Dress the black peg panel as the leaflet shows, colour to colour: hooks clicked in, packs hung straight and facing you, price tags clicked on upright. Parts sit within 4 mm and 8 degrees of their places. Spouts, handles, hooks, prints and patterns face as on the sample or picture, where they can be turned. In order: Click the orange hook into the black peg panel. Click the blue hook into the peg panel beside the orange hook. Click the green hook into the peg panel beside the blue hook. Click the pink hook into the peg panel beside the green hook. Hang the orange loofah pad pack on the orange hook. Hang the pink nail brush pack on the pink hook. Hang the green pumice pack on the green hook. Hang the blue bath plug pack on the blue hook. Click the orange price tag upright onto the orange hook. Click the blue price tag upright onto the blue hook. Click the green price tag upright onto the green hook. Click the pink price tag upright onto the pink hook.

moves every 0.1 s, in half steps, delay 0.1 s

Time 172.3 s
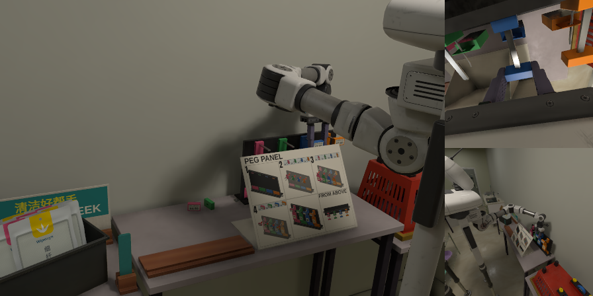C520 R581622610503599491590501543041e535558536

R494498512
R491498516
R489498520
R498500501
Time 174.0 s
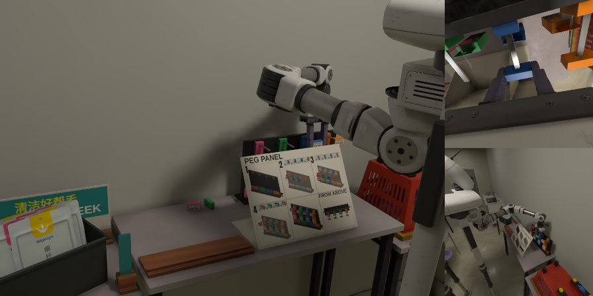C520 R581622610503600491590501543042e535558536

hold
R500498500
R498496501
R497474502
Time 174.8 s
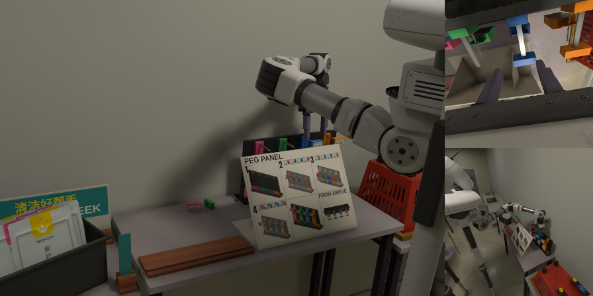C520 R574610606504600492585501553066e530551529

R402466429501446502500
R393480433501444502500
R387488442501444502500
R380500454501444502500
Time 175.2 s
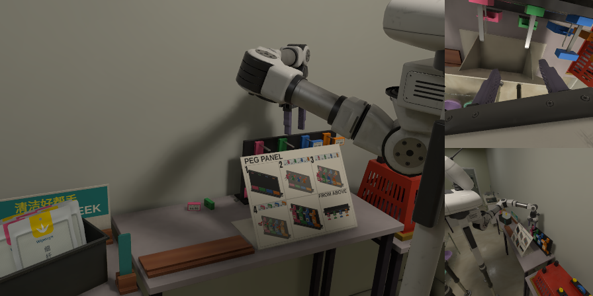C520 R553605592505600496558500581066e519546509

R378512465500444503500
R380532474501444504500
R382550475501442504500
R392568475501442504500
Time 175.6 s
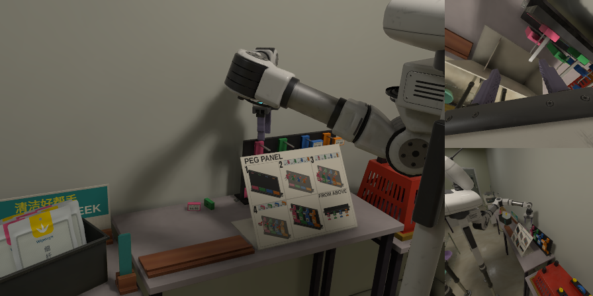C520 R526612585504600499516500599066e513547497

R404582477500442503500
R417596482500444503500
R422604489499444506500
R428606501499444506500
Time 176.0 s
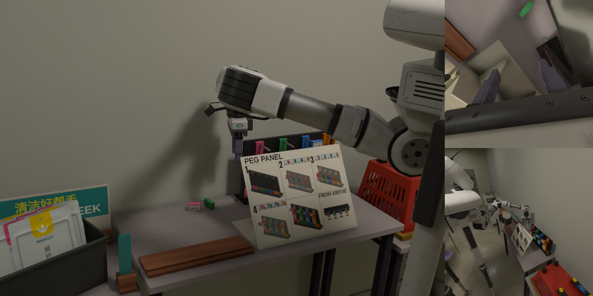C520 R508632582501600500476500597066e510554493

R431606516500446503500
R440606529500448503500
R446602535498452504500
R466586528500468503500
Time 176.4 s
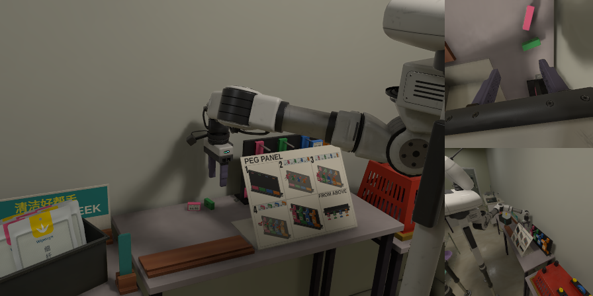C520 R496653588500600499444500583066e511567501

R483566517501484502500
R495536506
hold
hold
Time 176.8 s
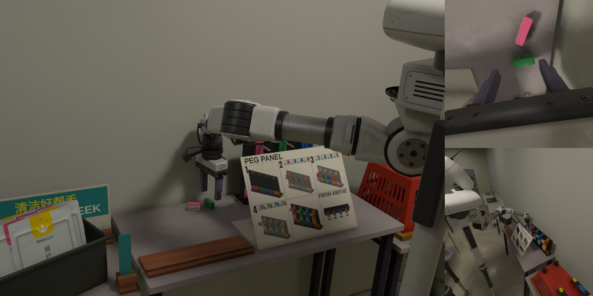C520 R495659589499600500441500581066e512573505

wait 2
R501520502
R500542503500500503500
R500554503
R500546503
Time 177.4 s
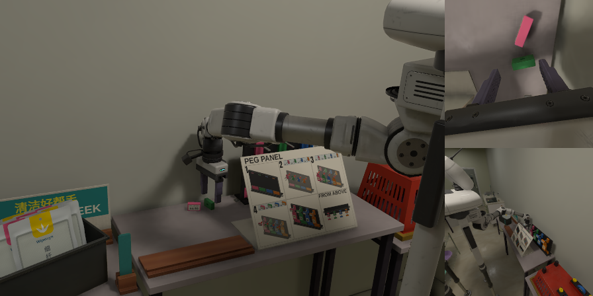C520 R495665589498600500441499581066e513576506

R501530502
hold
hold
R500500500500500500460
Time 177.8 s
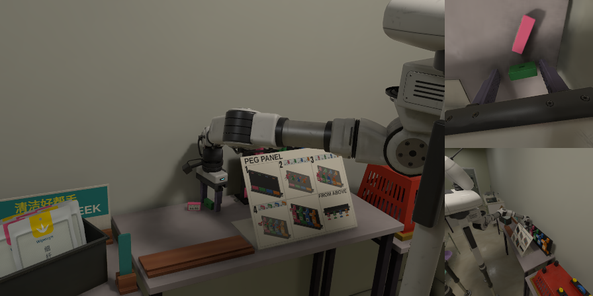C520 R495670590498600500441499581066e513578507

R499500498500500500460
R500500500500500500460
R500500500500500500460
R500500500500500500460
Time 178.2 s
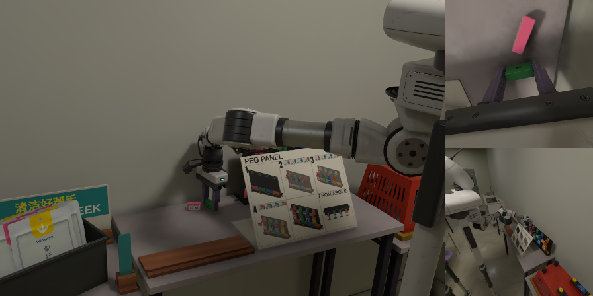C520 R495670590498600500441499581041e513578507

R500500500500500500490
R500500500500500500490
R500500500500500500490
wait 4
R500472500
R502442499500504500500e492472489
R508406494500516500500
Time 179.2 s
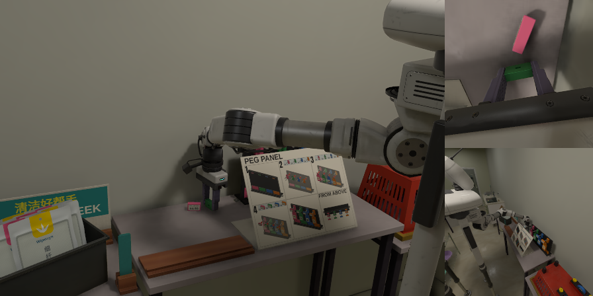C520 R495666590498600500441499581041e513575506

R516390489500532500500
R526376485500548500500
R537378484500560500500
R552384488499568498500
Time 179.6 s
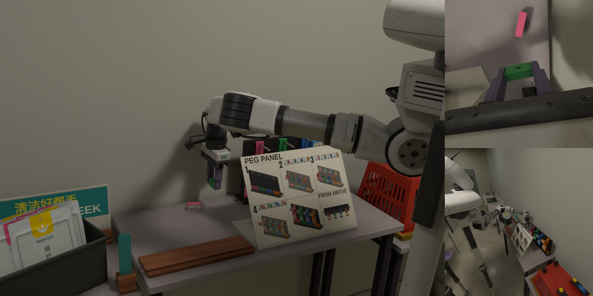C520 R500641587498600501469499595041e511562499

R569394494499572498500
R586404504499572498500
R597416510499570498500
R606428516499568498500
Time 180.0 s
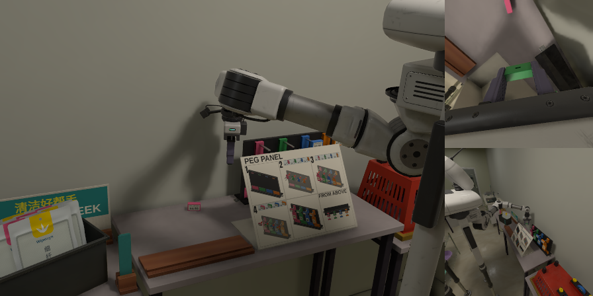C520 R514623586498600501512499599041e512551497

R613438519500568500500
R617450518500568500500
R623466519499568498500
R623490516499568498500
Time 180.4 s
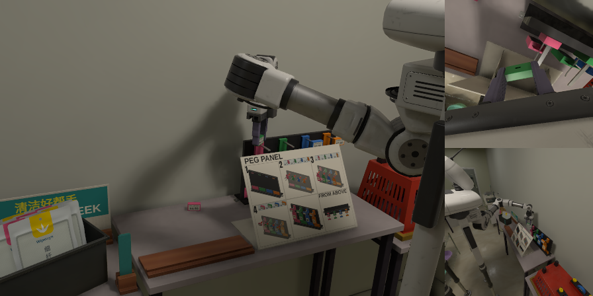C520 R540611590499600500562501579041e516546503

R622512515499566498500
R603532511500556500500
R576544515500544500500
R539550517500526500500
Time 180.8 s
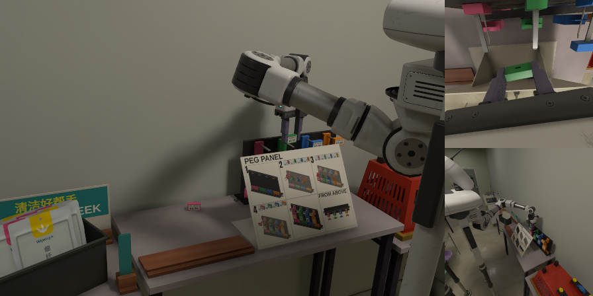C520 R560615593498600500586501551041e520549513

R511548519
R498530514502502499500
hold
R498500501500500500500
